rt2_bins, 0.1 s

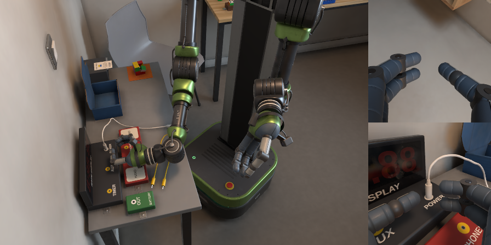R 620 -101 76, 26 -96 -12, -96 -27 8, 22, tips 0 -20 129, 12 19 131, -12 19 131. L 542 407 362, 85 20 -49, 26 65 71, 23, tips 0 20 145, 12 -19 147, -12 -19 147. Base. Camera 929 609 979, -47 -49 -73, -71 70 -2

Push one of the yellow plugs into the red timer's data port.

0 125 138 129 149 121 117 211 128 128 128 128 128 128 128 128 128 128 128 128 128 128 128 209 128 128 128 128 128 128 128 128 128 128 128 128
